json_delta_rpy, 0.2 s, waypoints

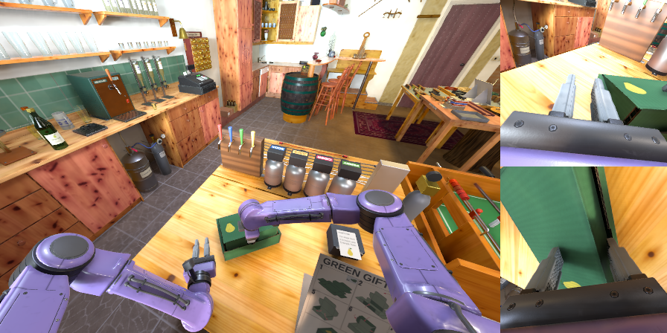R 505 -86 116, 28 0 -96, -96 0 -28, 66. L 477 102 141, 99 1 -17, 1 -100 1, 26. Base. Camera 137 -17 766, 76 -15 -63, -19 -98 0

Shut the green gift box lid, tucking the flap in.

{"right": {"position": {"x": -10.2, "y": 0.5, "z": -16.7}, "rotation": {"roll": 0.2, "pitch": 13.7, "yaw": 0.0}, "grip": 0.69}, "left": {"position": {"x": -1.3, "y": 0.1, "z": 0.6}, "rotation": {"roll": 0.0, "pitch": -0.1, "yaw": 0.0}}, "base": {"forward": -0.2, "left": 0.0, "turn_left": 0.0}}
